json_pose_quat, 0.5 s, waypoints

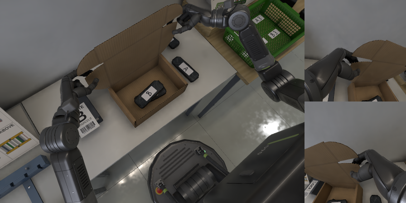R 544 -168 220, 17 86 -48, 99 -15 8, 18, tips 15 31 124, 24 63 126, 6 64 125, -10 40 66, -22 39 60. L 544 173 220, 17 -86 -48, -99 -14 -8, 15, tips 15 -33 124, 24 -62 125, 6 -63 125, -10 -40 66, -21 -39 59. Base. Camera 212 226 812, 24 -25 -94, -61 -79 5
{"right": {"position": [0.544, -0.168, 0.220], "rotation": [0.306, -0.639, -0.575, -0.410], "gripper": 0.018, "thumb": [0.015, 0.031, 0.124], "index": [0.024, 0.063, 0.126], "middle": [0.006, 0.064, 0.125], "ring": [-0.010, 0.040, 0.066], "little": [-0.022, 0.039, 0.060]}, "left": {"position": [0.544, 0.173, 0.220], "rotation": [0.305, 0.636, -0.578, 0.409], "gripper": 0.015, "thumb": [0.015, -0.033, 0.124], "index": [0.024, -0.062, 0.125], "middle": [0.006, -0.063, 0.125], "ring": [-0.010, -0.040, 0.066], "little": [-0.021, -0.039, 0.059]}, "base": [0.000, 0.000, 0.000]}

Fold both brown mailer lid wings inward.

{"right": {"position": [0.546, -0.158, 0.213], "rotation": [0.305, -0.639, -0.575, -0.410], "gripper": 0.006, "thumb": [0.015, 0.033, 0.124], "index": [0.023, 0.059, 0.125], "middle": [0.006, 0.062, 0.125], "ring": [-0.010, 0.040, 0.067], "little": [-0.021, 0.039, 0.060]}, "left": {"position": [0.547, 0.162, 0.214], "rotation": [0.305, 0.637, -0.578, 0.409], "gripper": 0.002, "thumb": [0.017, -0.044, 0.120], "index": [0.022, -0.056, 0.123], "middle": [0.006, -0.056, 0.123], "ring": [-0.010, -0.040, 0.064], "little": [-0.021, -0.039, 0.057]}}
